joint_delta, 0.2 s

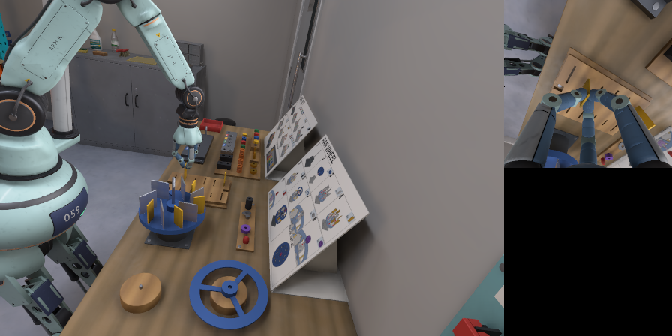R joints -35 24 119 -6 32 34, 335 247 76, -1 1 -100, 99 11 -1, 0, tips 0 -10 147, 5 4 146, -7 5 145. Torso joints 295. Base. Camera 607 -606 569, -4 88 -47, 98 12 14

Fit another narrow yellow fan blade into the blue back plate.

R505468500506532473519t500523486i477486481m525485481
